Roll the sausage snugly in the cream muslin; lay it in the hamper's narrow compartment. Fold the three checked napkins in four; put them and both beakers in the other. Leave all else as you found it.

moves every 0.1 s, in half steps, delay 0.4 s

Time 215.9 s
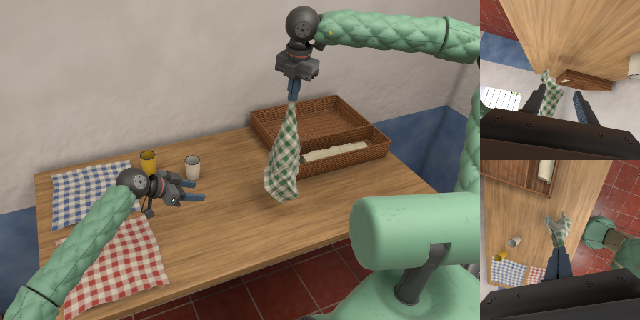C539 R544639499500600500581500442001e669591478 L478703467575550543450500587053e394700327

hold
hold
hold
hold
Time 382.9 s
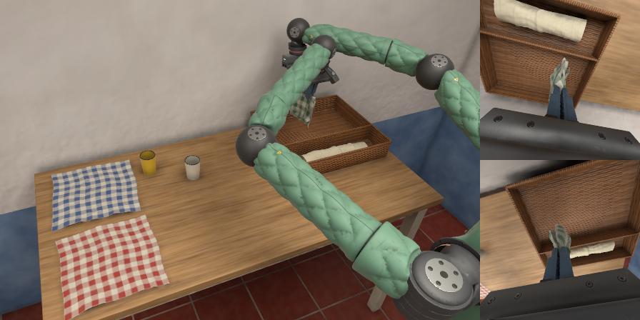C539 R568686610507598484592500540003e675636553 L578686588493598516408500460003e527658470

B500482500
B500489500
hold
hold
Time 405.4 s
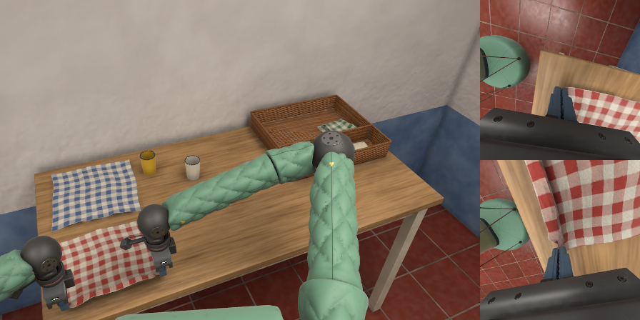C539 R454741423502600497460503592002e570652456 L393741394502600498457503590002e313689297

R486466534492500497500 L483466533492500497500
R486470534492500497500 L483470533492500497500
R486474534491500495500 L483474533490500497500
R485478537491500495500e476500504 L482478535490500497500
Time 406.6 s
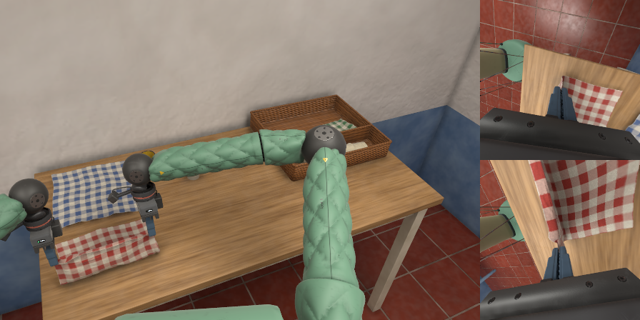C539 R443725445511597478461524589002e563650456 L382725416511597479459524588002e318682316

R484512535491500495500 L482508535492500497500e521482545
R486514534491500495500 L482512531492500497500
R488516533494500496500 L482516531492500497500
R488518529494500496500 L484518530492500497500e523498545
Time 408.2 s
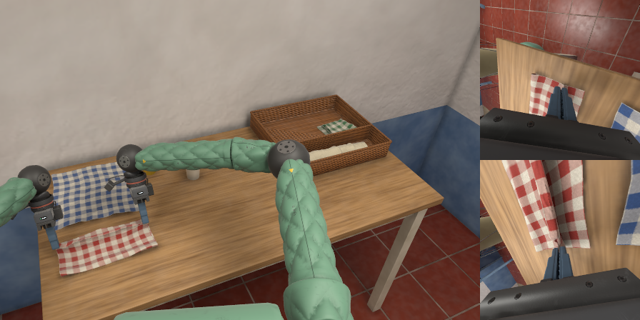C539 R433742468519589459464545582002e542665459 L370742440521589460462545581002e330682338

hold
R502496504502500499511 L500496500498500501511
R499494507502500499525 L497494503498500501525
R497494510 L497494503
R497494508500500500506 L499494503500500500508
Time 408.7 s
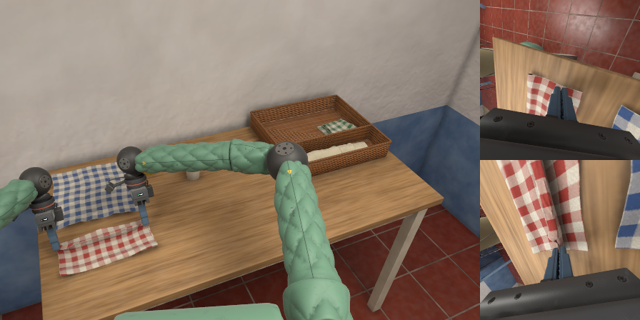C539 R433744469519589459464546581002e542666459 L370744440521589460462545581002e330682338

R498494505 L499494503
R499494503 L499494503
L501494502
hold
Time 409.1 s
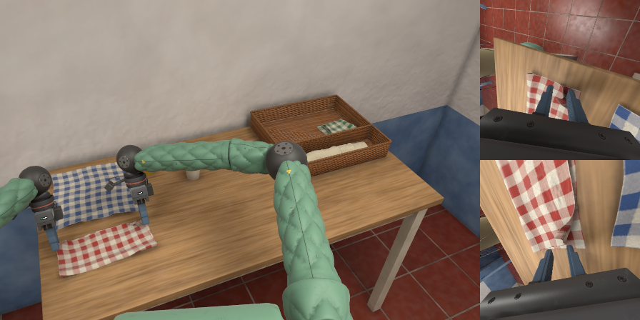C539 R432743471519589459465545582029e541665459 L370743441521589459462546581029e330682339

hold
hold
hold
hold
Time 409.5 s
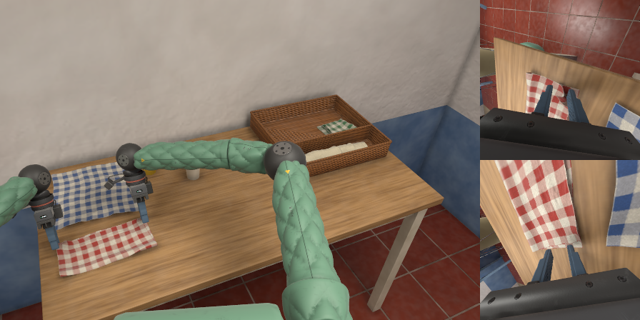C539 R431742471519589459464545582029e541665459 L369742442521589459462546581029e331682340

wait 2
R500494500502502499500 L499498503
R500490500504504498500 L497498510501500502500
R500486500504506500500 L493496516
R501482502506508500503e484490498 L492494518
R501478502509512496500e486486497 L490494523
R500476500511518495504e490488497 L490494523
R502476499512522497500 L489492522499500503500
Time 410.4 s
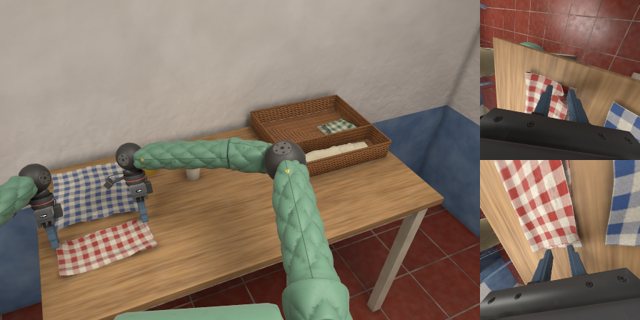C539 R431742472519590460466544583029e541664459 L369743443520589460462545581029e332682342

R502474499513526495500 L492490518501500502503
R500472500513528495500 L495480513505494507500
R500472500513528495500 L498470505509486511504e504482509
R500472500513530495503 L500458500510482513500
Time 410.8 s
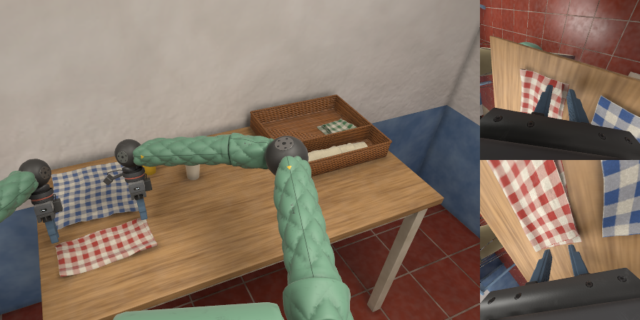C539 R431738472517592464477539589033e543659458 L366742449520589459462545581029e335682346

R499474498513530495500 L499454498511480515500
R500476500513530495500 L506458498512476514500
R500480500511530495500e488482496 L513464495512472514500
R499482498509530496500 L522470485512472514503
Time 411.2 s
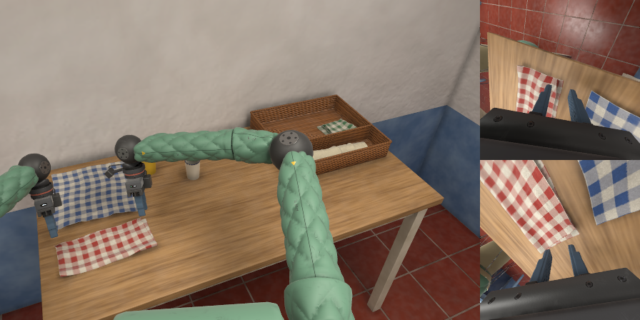C539 R431732473514594470497531595036e545653458 L365738451517592464454540579033e334677345

R498482496511530495500 L533470480512472514500
R498486496509528496500 L538474476512474513500
R498486496510526498500 L541478474511476511500
R499490498507520497500 L536484477510480509500e497490493
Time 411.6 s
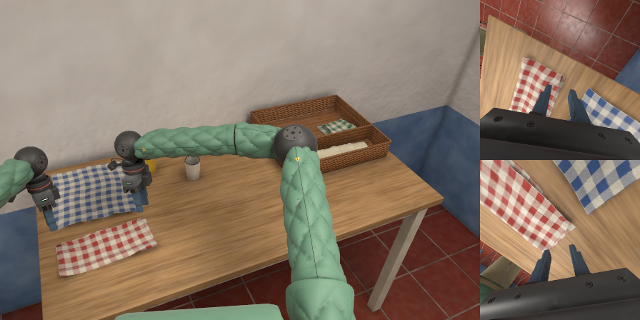C539 R431728473511596475520522595036e546647456 L367730451513596475436527572036e330671339

R501492497504514498500 L527488482507486506500
R501496497502508499500 L516492491
L506494498500498500500
hold
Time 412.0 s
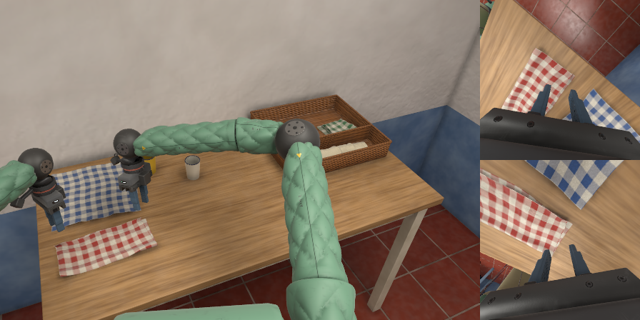C539 R430726472509598480540515591036e546644455 L375725445507599486422515561036e327668333

hold
R500496500502506499500e482504503 L516496496503492501500e503500512
R498498501501512497503e479500502 L531496492506484504500
R498500501503520497500 L546498490509476505500
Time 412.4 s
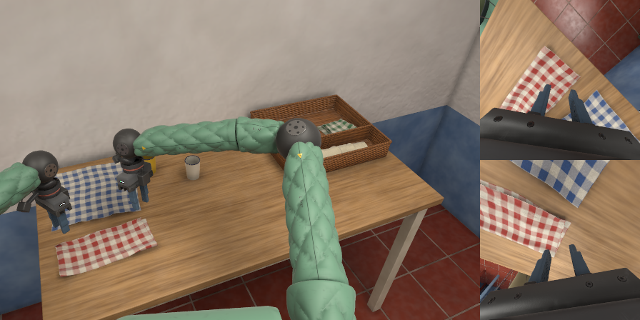C539 R430725472509598481544513589036e547644455 L377724444506599488419512557036e327667332

R497504503505526496504 L555502491511470506500
R495502504505528496500 L560498495512466508500
R497504503502528495500 L563498496512466508500
R499504503504528494500 L563502496511466506500e514496524
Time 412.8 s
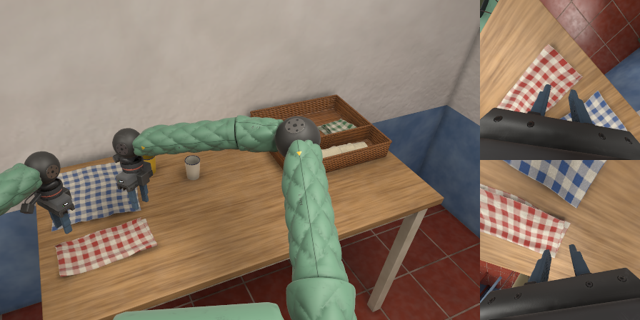C539 R430726473509598481550512586038e546642455 L381724443505599491414509551036e327665332

R497504503505528496500 L563502500511466506500
R496504502506524498500 L565502501510466504500
R497506499504522498503 L569504504510466503500
R496508500504520498500 L574506506509466501500
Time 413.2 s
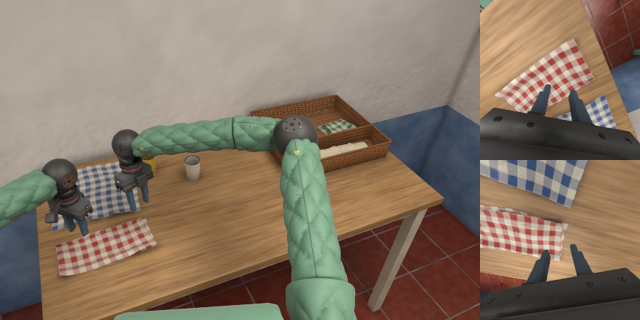C539 R429727474509598482567508574040e544641455 L394725442500600501404500528036e328664334

R496510500504518498500 L573508509508466499500e533504549
R497510499504518498500 L573510509508466499500
R497508499504518498500 L570510512509466501500
R497510499504518498500 L565512516508466499500
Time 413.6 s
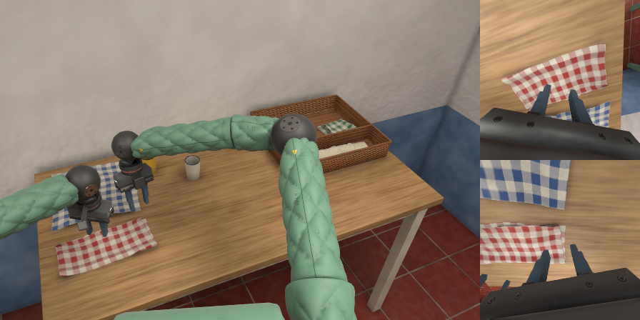C539 R428729474508598483580504560041e543640455 L408726443496600508400496502036e332663341

R499512498504516498500 L560514519506468500500
R499516498 L551520518504474498500
R499516498 L546522518504484498500e535516542
R501518497 L539524516504488498500
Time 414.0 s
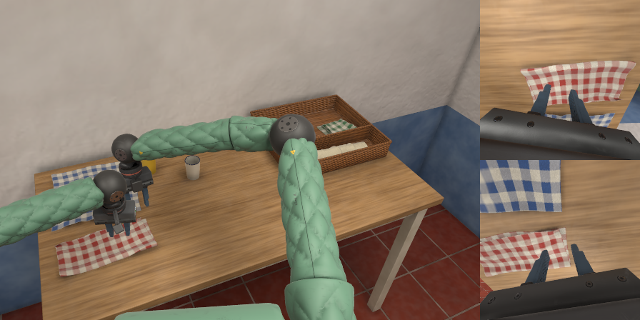C539 R427731475507599485587501549043e542640454 L424729445494599513403497477036e340663350

R501516497 L532524515501490497500
R499512498 L521522509499492498500
R499506498 L516514507502494499500
R498502496 L509506501502496499500
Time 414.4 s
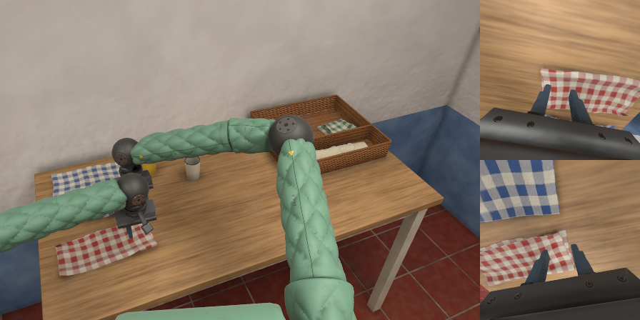C539 R427736475507599485590500545043e541642455 L434734450492599514408498461036e347664359

hold
hold
hold
L499498498
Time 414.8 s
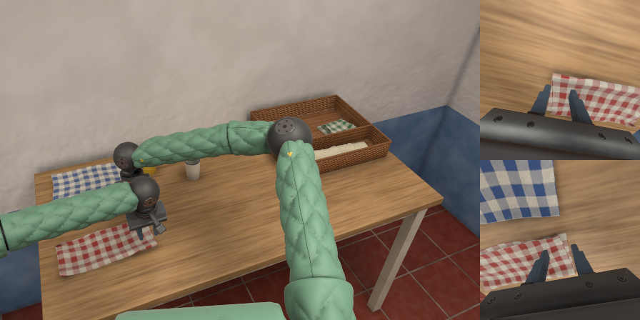C539 R427739475507599485590500545043e541643455 L439739452492599514411499455036e349667362

hold
hold
L497496497
hold
hold
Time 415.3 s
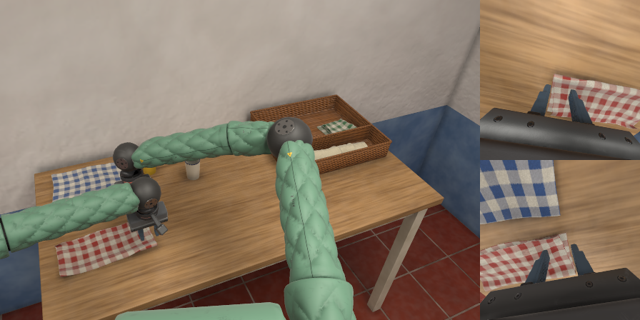C539 R427739475507599485589500545043e541643455 L439739452492599514411500455036e349667362

hold
R499504498 L503506497
R497514499 L506514498
R498522501e476522504 L506522500
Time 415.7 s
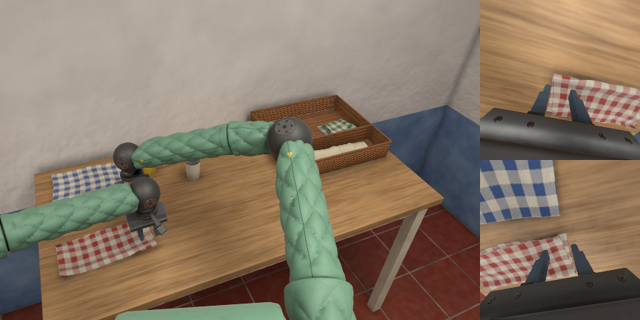C539 R427739475507599485589500545043e541643455 L439739452492599514411500455036e349667362

R500526500 L506524500
R499524498 L505524496
R499522498 L503522497
R499516498 L501520497
R499514498 L499516498
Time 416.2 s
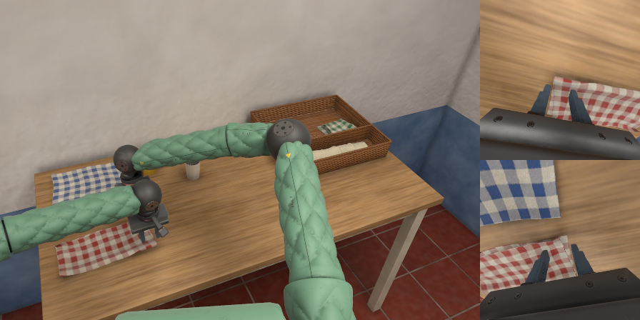C539 R427743475507599485589500545043e539645456 L440743452492599514411500455036e350670363

R500510496 L498512496
R501506497 L498506496e504510505
R499502498 Le506504504
hold
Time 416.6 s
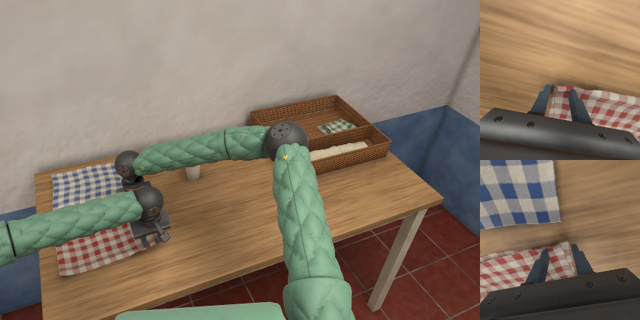C539 R427748475507599485590500545043e539647456 L440748452492599514411500455036e350673363

hold
R499498498
hold
hold
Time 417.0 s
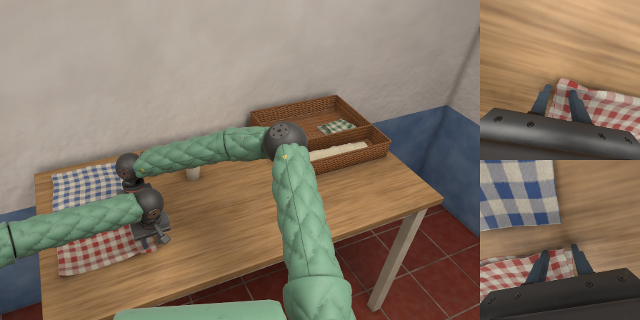C539 R427749475507599486590500545043e539649456 L440749452492599514411499455036e351673363

R499490498
R501482497
R503482492499500498500
R508486488
R510494487
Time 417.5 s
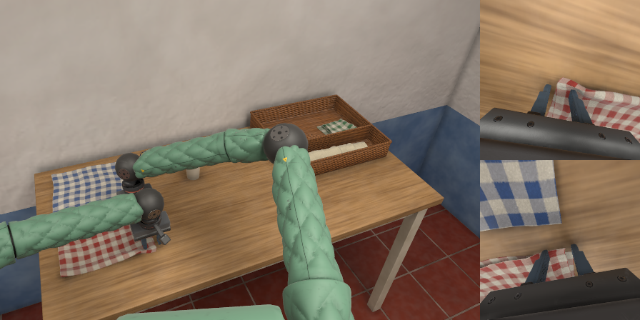C539 R427749475507599485589500545043e539649456 L440749452492599514411499455036e351672363

R509500490497502499500
R505508491
R502514495
R501510497
